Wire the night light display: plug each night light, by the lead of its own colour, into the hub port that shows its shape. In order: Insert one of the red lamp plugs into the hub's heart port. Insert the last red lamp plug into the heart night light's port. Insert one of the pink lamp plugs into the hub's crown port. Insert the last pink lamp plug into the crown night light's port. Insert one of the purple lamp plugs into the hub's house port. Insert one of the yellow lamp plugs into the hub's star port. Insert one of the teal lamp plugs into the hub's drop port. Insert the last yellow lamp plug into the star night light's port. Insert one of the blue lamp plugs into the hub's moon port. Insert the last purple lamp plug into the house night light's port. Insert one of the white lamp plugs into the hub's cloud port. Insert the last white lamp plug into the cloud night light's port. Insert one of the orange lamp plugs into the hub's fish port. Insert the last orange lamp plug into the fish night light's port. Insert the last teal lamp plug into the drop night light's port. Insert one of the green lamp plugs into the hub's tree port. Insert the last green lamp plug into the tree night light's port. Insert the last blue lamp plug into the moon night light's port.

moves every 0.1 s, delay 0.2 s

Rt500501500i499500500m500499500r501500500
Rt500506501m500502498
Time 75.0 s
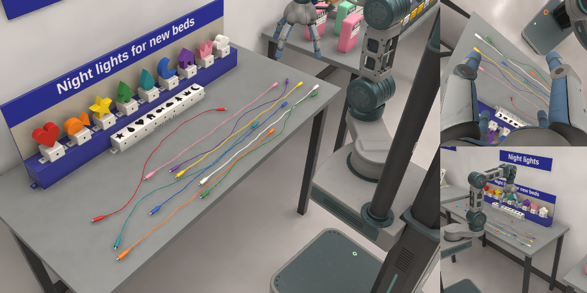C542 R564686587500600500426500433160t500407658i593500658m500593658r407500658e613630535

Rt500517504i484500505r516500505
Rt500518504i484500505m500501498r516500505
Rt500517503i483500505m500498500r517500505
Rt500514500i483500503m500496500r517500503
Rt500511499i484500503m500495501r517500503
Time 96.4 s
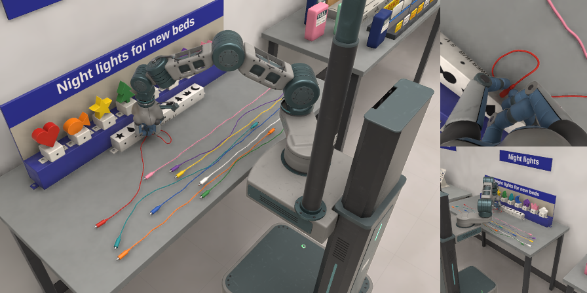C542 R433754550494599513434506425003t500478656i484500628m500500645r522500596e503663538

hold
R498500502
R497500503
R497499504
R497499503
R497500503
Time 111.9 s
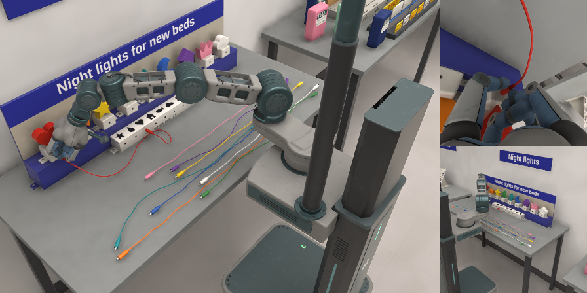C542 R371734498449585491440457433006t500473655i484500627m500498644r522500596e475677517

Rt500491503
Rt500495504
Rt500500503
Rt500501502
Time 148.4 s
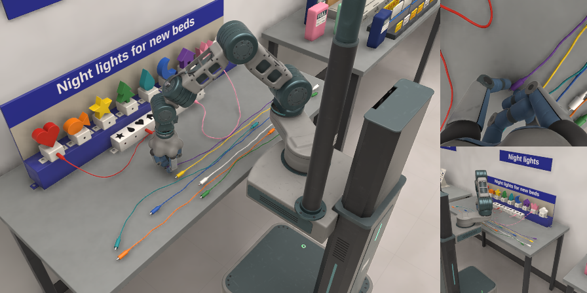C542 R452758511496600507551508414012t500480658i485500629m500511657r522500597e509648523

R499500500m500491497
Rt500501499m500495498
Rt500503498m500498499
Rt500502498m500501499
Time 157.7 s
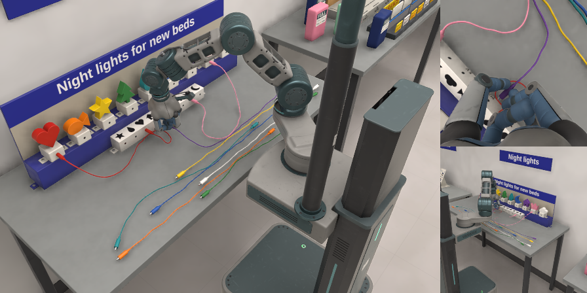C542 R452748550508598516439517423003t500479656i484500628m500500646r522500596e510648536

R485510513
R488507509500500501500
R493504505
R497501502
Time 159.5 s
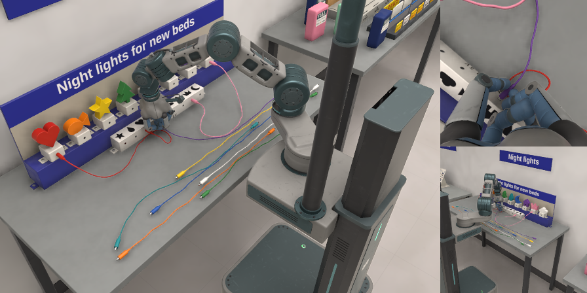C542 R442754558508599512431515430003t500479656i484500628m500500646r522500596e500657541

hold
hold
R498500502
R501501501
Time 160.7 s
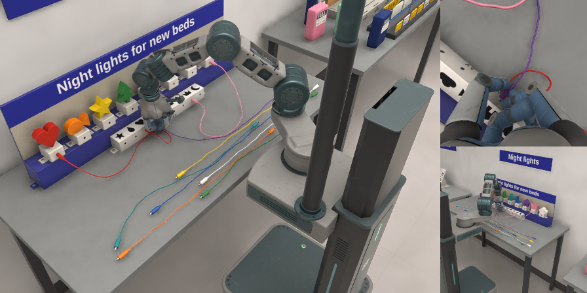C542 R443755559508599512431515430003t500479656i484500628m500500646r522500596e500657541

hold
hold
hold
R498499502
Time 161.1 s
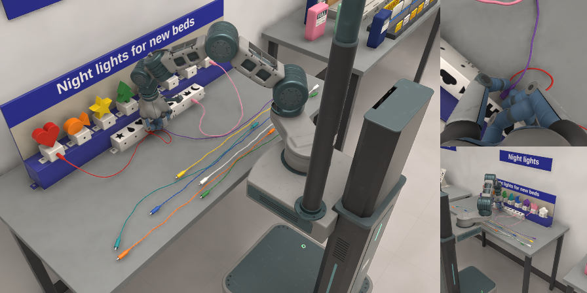C542 R441755559508599512431515429003t500479656i484500629m500500646r522500596e499658542

R497498503
R497498504
R497499503
R497499503
R498500503
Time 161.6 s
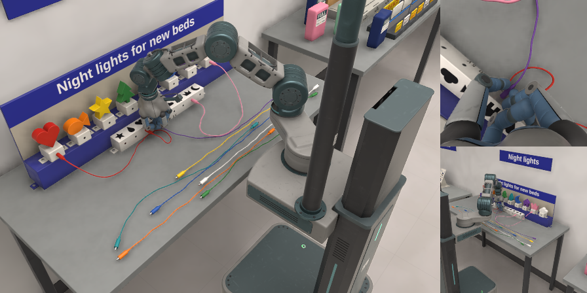C542 R441754560508599512431515429003t500479656i484500629m500501646r522500596e499658542

hold
hold
R499499501
R499499499
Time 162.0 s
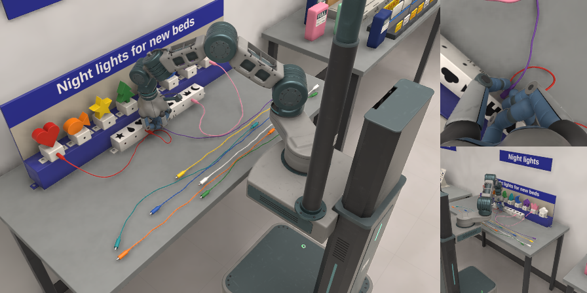C542 R441754560509599512431515429003t500479656i485500629m500501646r522500596e498658542

hold
hold
Rt500488499m500488490
Rt500491497
R500499500t500491497
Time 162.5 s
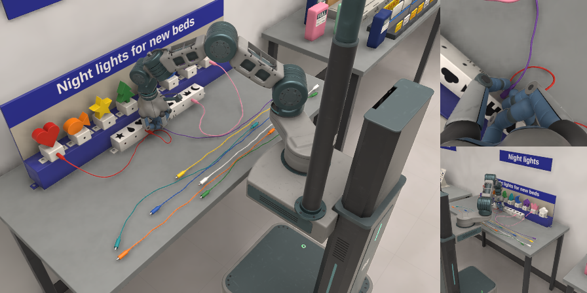C542 R441754560508599512430515430003t500479656i485500629m500500646r522500596e498658542

Rt500487499
Rt500491503
hold
Rt500499503
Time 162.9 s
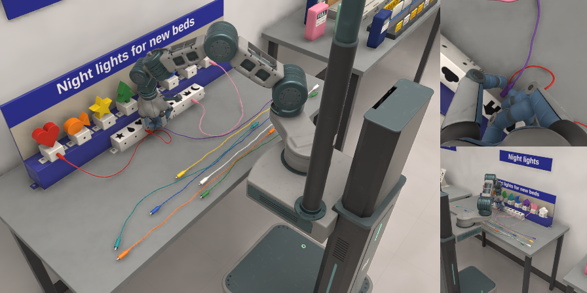C542 R440754560508599513430515430012t500468653i484500627m500498644r522500596e499658542

hold
hold
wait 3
R501496497
R502490494500499500500
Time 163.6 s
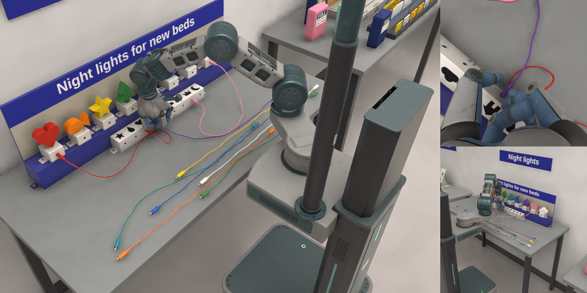C542 R440754560508599513431515430018t500461657i484500627m500498644r522500596e499658542

R502481490501496500500
R502474488502492499500
R503470488503487498500
R504469488503483497500
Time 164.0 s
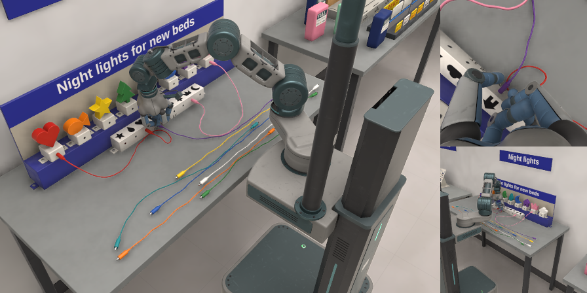C542 R441748557508599514433515427017t500461657i484500627m500498644r522500596e500655540

R507471486504482497500
R510476482504482498500
R514486476505482498500
R516496472505482498500
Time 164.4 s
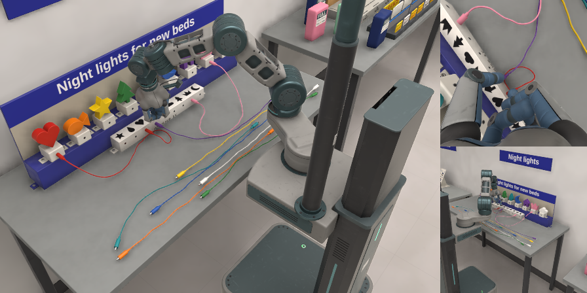C542 R443736551506598520454521414017t500461657i484500627m500498644r522500596e504648534

R517504470505482498500
R517508470505482499500e517496486
R517510470504482500500
R518511471504483500500
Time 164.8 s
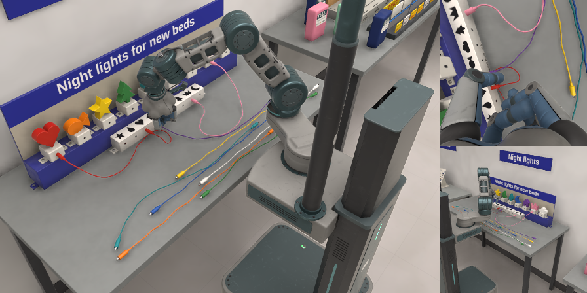C542 R450734539502596529479528406017t500461657i484500627m500498644r522500596e511643527

R517512471505483500500
R517512471505482500500
R518512471504482500500
R517512472504482501500
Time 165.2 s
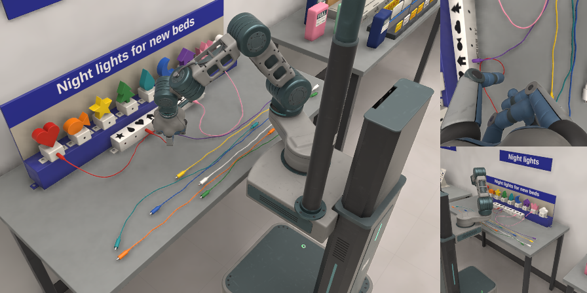C542 R457739526493593535505535407017t500461657i484500627m500498644r522500596e517641521

R517512472504482501500
R517511472504482501500
R516510474503483501500
R514510478503485502500
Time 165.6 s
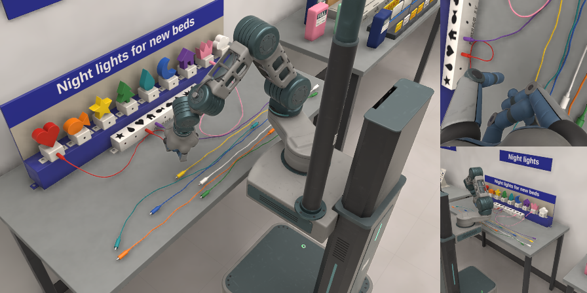C542 R463744514482591538529541414017t500461657i484500627m500498644r522500596e522640515

R511508482502488502500
R509506485502491501500
R506504490501494500500
R504503494500497500500
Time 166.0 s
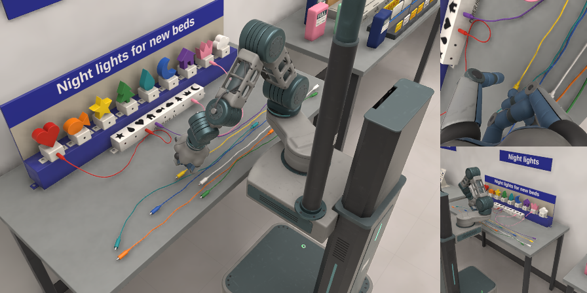C542 R468748505472589537545546423017t500461657i484500627m500498644r522500596e525640509

R502502497500499500500
hold
hold
hold
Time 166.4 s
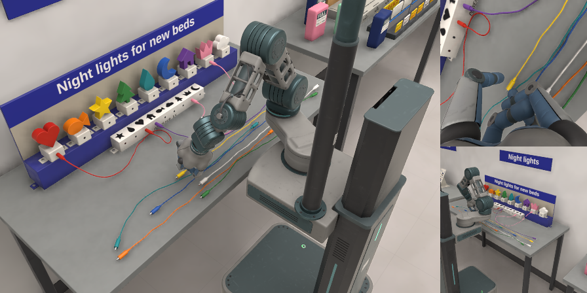C542 R470749502470588537548547426017t500461657i484500627m500498644r522500596e526640508

hold
R499503500499499501500
R498508501498498503500
R498516502497497504500
R498521502497496505500
R498520501497497505500
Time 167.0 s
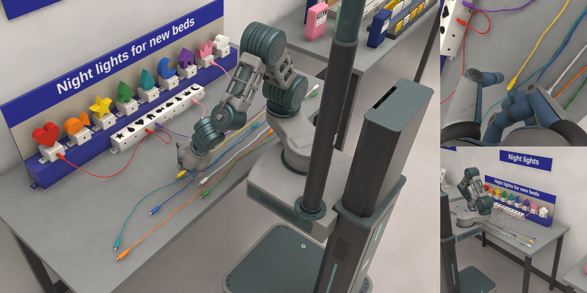C542 R469751502468588535548547426017t500461657i484500627m500498644r522500596e526640507

R499517501497498503500
R500512501
R500507501
R500503500500500501500
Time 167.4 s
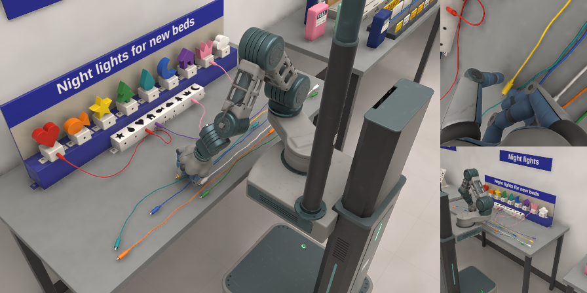C542 R468759503462587530548547426017t500461657i484500627m500498644r522500596e524644505

hold
hold
Rt500511500
Rt500512501
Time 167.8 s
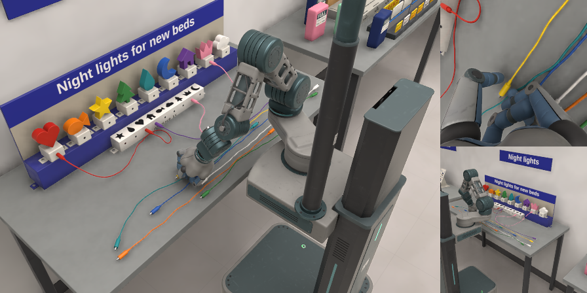C542 R468761503461587530548547426017t500461657i484500627m500497644r522500596e524644504

Rt500513500
Rt500511500
Rt500511499
Rt500514497
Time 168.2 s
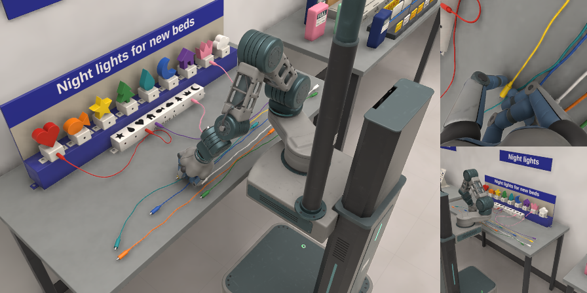C542 R468761503461587530548547426006t500472658i484500627m500497644r522500596e524644504

Rt500516495
Rt500517493
Rt500518491
Rt500516490m500490491
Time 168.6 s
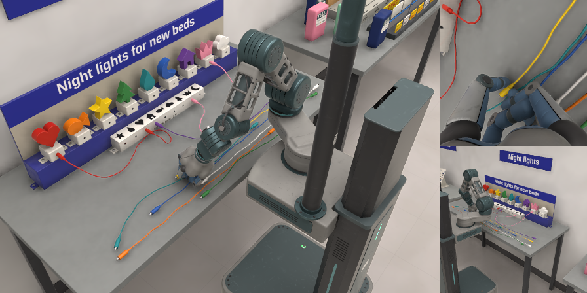C542 R468761503460587530548547426003t500476659i484500627m500498644r522500596e524644504

Rt500514491
Rt500513492
Rt500514491
hold
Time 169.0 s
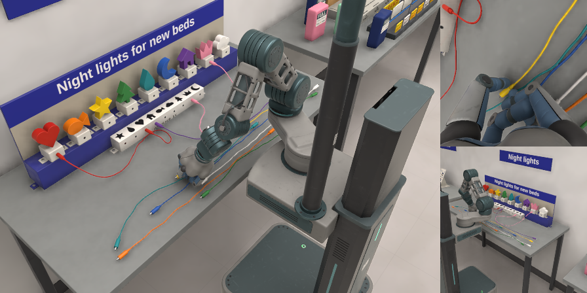C542 R468761503460587530548547426003t500477658i484500627m500499644r522500596e524644504

Rt500515492
hold
hold
R500497499
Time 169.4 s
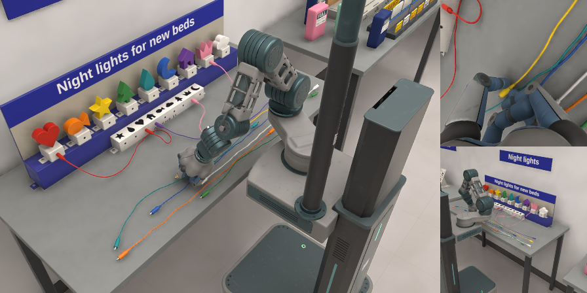C542 R468761503460587530548547426003t500477656i484500627m500499644r522500596e524644504

R500491500
R497483501499504499500
R494478502497509498500
R488478504495513497500
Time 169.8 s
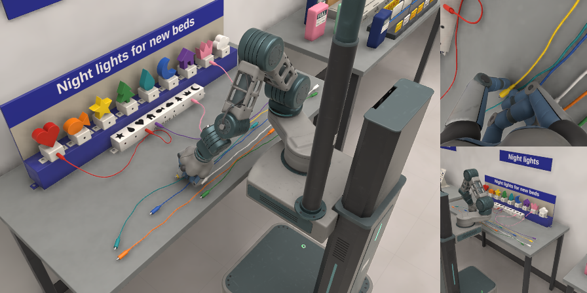C542 R468759503461587529548547426003t500478656i484500628m500500645r522500596e525643505

R483480506494515496500
R480482508494517496500
R479485509493517497500
R477487510493517498500
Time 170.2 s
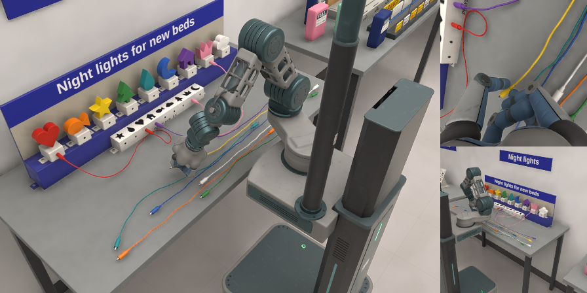C542 R464750505469590530536540416003t500478656i484500628m500500645r522500596e524640511

R477488510493517498500
R476489510493517499500
R476490510493517500500
R476491512492517500500
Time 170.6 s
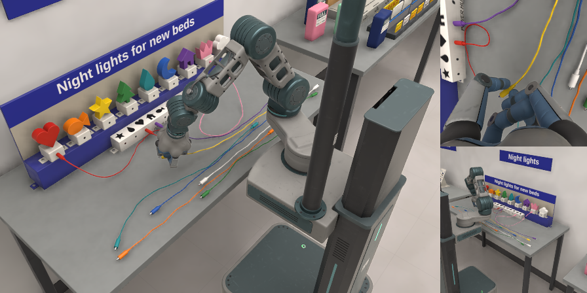C542 R455744509480594526514529405003t500478656i484500628m500500645r522500596e519640516

R476492511492516500500
R476494512493516501500
R476494511493517501500
R476496512492517502500
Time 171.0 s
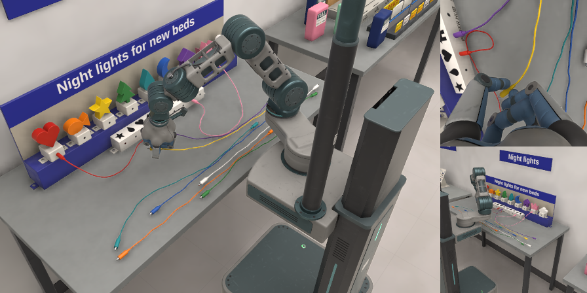C542 R445740514486597520490518402003t500478656i484500628m500500645r522500596e513642520

R476500513492517502500
R480508511493517502500
R484515508493516503500
R487519507493516504500
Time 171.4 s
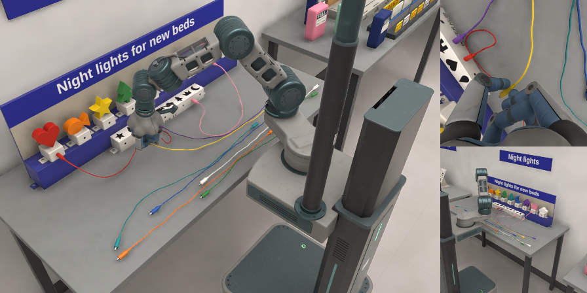C542 R434739519488599512465507407003t500478656i484500628m500500645r522500596e506645524

R490520509493517505500e494513510
R489518510494515504500
R488515511495513504500
R485512513497509503500
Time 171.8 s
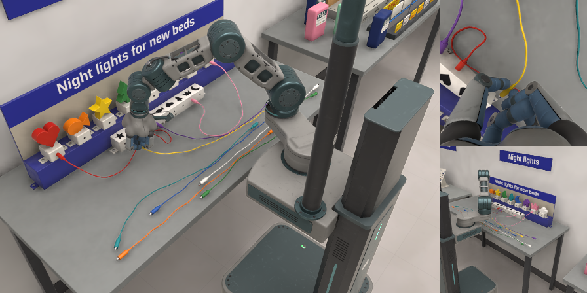C542 R428747522486599506442496418003t500478656i484500628m500500645r522500596e502650528

R485510514498505502500
R488507510
R492504506
R496502502
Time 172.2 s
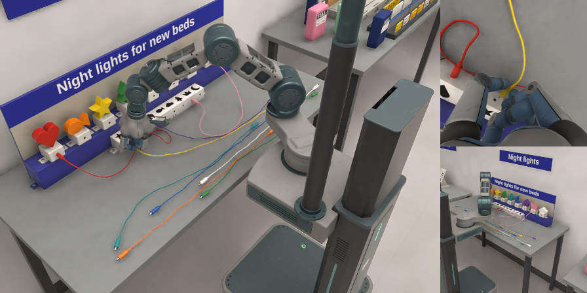C542 R422752528482598503432490428003t500478656i484500628m500500645r522500596e497654531

hold
R500500501
hold
hold
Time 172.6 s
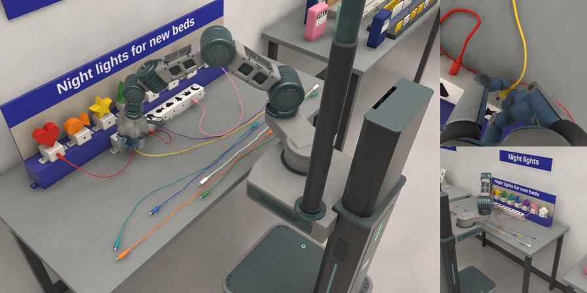C542 R420754529482598503432489428003t500478656i484500628m500500645r522500596e496656532

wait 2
R499501501500498499500
R497502502500496499500
R496501502
R496500502
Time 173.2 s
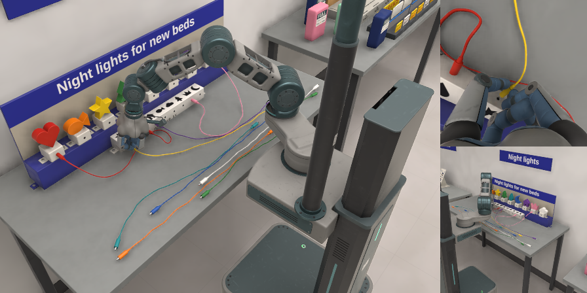C542 R420754530482598502432490427003t500478656i484500628m500500645r522500596e495656532

R496499503
R496500503
R497500503
R497500503501500500500
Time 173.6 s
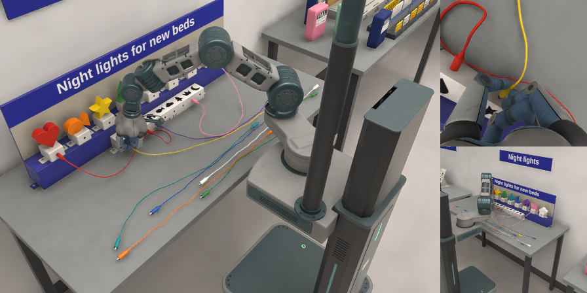C542 R418754531483598502434490425003t500478656i484500628m500500645r522500596e494657532

hold
R498500502500500500500
hold
hold
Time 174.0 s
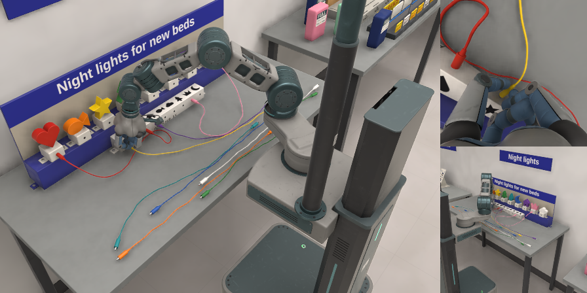C542 R418754531483599503434491425003t500478656i484500628m500500645r522500596e493658532

R498500503
R497499504
R496499504
R496500504
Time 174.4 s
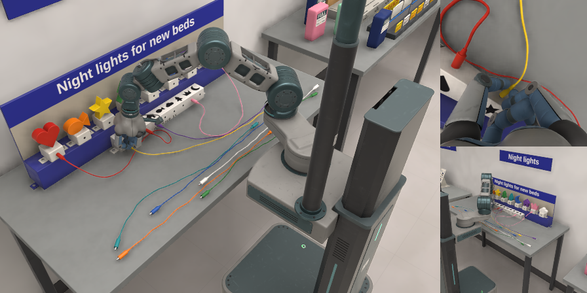C542 R417754532483599502434490425003t500478656i484500628m500500645r522500596e493658533

hold
R497500504
hold
hold
R499500501
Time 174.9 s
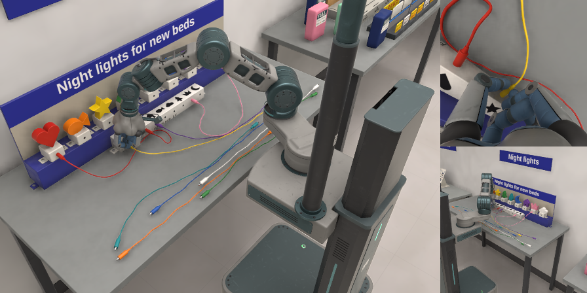C542 R417754532483599502435491425003t500478656i484500628m500500645r522500596e492658533

R500500499
hold
hold
Rt500488499m500489491
Rt500491497
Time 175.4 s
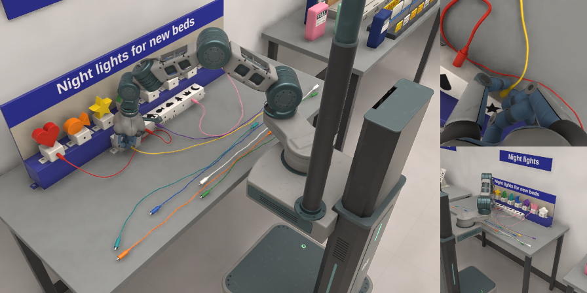C542 R417754532483599502434490425003t500478656i484500628m500500645r522500596e493658533

R500500500t500491496
Rt500487500
Rt500491503
Rt500494504
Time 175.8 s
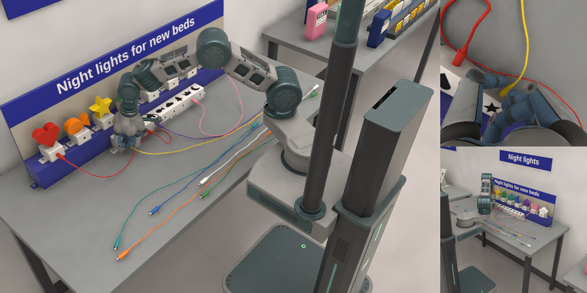C542 R416754532483598502434490425011t500469653i484500627m500498644r522500596e493658533

Rt500499503
hold
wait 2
R501495498
R503489495
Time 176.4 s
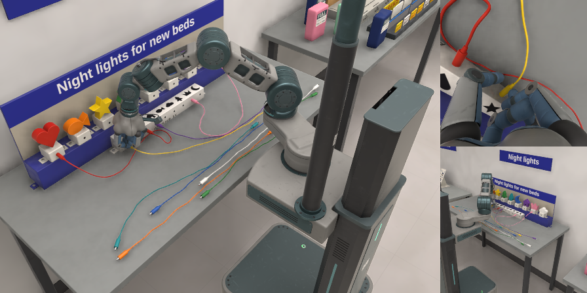C542 R417754532483598502434490425019t500461657i484500627m500498644r522500596e493658533

R505478492501503499500
R507468492502508498500
R509460495504513497500
R514459501504516496500
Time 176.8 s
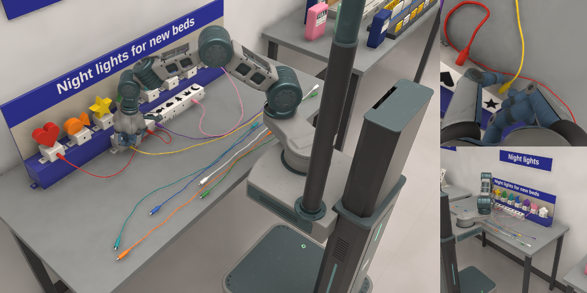C542 R418749530483599503433491426018t500461657i484500627m500498644r522500596e494655531

R525469508504517495500
R536482515504518494500
R542494518504518493500
R543502518504518493500e520494505
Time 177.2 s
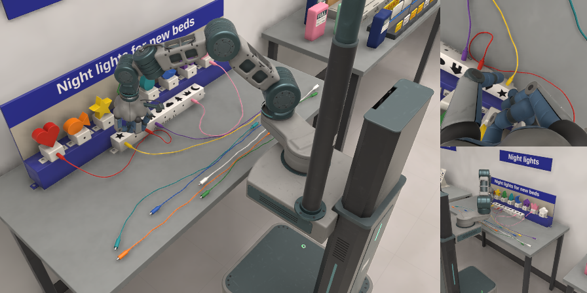C542 R425733531490599511418498442018t500461657i484500627m500498644r522500596e500648528

R543507518504518493500
R544509519503518493500
R543510519502518493500
R543510519502517493500
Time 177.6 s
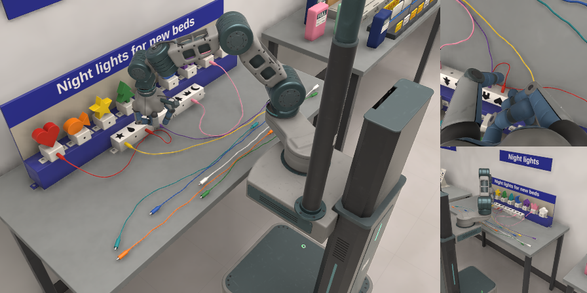C542 R444733538503599517406509466018t500461657i484500627m500498644r522500596e508644530

R544509519501517493500
R543509518500518493500
R543510519500518493500
R543510520500517493500
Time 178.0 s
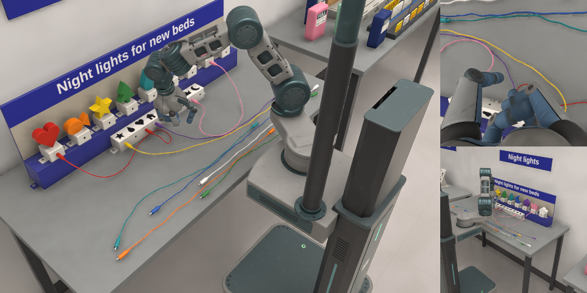C542 R463737545517597517402518492018t500461657i484500627m500498644r522500596e516642534

R544509519499517493500
R544509519499518493500
R544509520499518493500
R544509520498518493500e517503518
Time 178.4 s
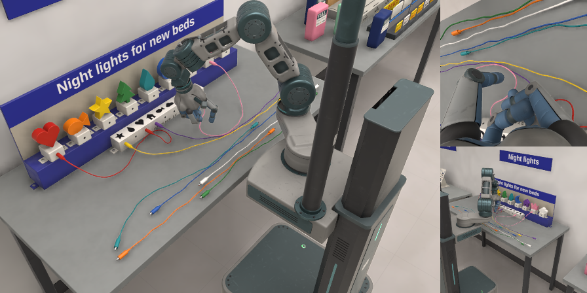C542 R482741553530595510406528517018t500461657i484500627m500498644r522500596e523640540

R544509519497517493500
R544510519497517494500
R541509518497516495500
R537508516497514495500
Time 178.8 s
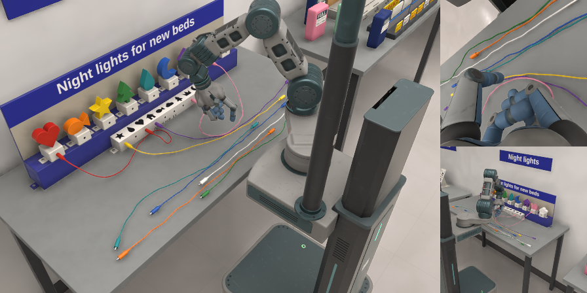C542 R502745561540591498417538540018t500461657i484500627m500498644r522500596e530641547

R531506514498512496500
R523505511498509497500
R516503507499505498500
R510502504499503499500
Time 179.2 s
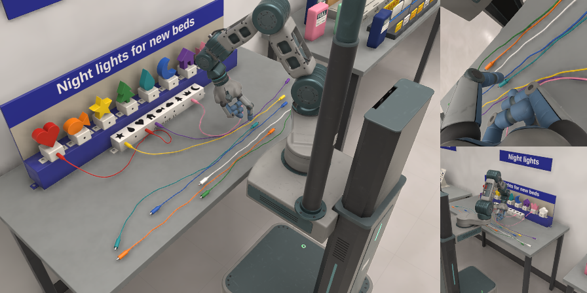C542 R518748567545588485430545555018t500461657i484500627m500498644r522500596e536641554

hold
hold
R500500500
hold
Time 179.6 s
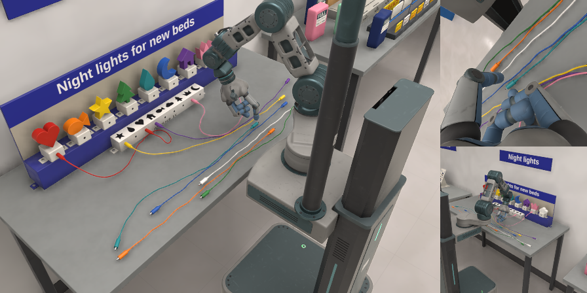C542 R523749568545587481434547558018t500461657i484500627m500498644r522500596e538642556

hold
R501504501
R502508501
R503515502501500499500
R504520502
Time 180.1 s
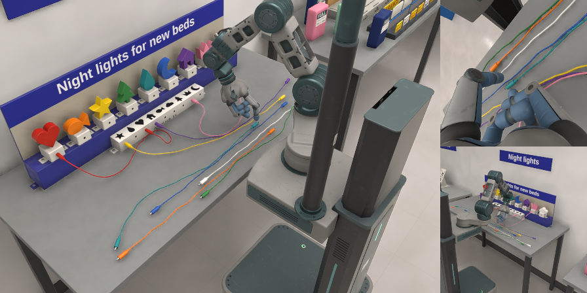C542 R524751569545587481434547558018t500461657i484500627m500498644r522500596e538642556

R503521502
R502517501
R500512500500499501500
R500507500
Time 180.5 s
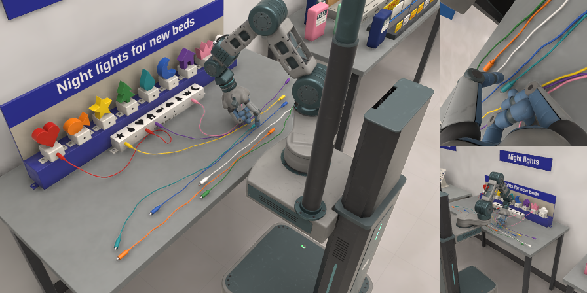C542 R525759570546587482434547559018t500461657i484500627m500498644r522500596e534645558

R500503500
hold
hold
Rt500512501
